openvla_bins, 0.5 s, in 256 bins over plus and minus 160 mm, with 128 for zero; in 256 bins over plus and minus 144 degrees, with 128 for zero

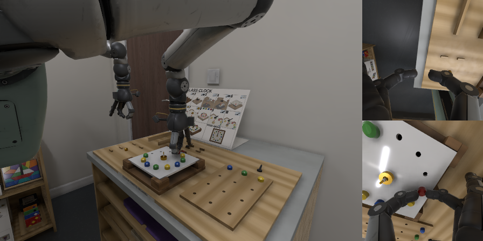R -11 113 623, 0 97 22, 26 -22 94, 11, tips 0 -16 129, 23 84 142, 0 12 131, -23 91 139. L -272 -10 846, 0 98 21, 75 14 -64, 18, tips 0 19 129, 23 -103 129, 0 -17 130, -23 -102 129. Base. Camera 303, 0 -98 -22

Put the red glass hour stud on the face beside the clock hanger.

129 126 127 128 128 128 26 128 124 130 128 128 128 128 132 130 128 128 128 128 128 128 128 128 128 36 128 128 128 128 128 128 128 128 128 128 128 128 128 128 128
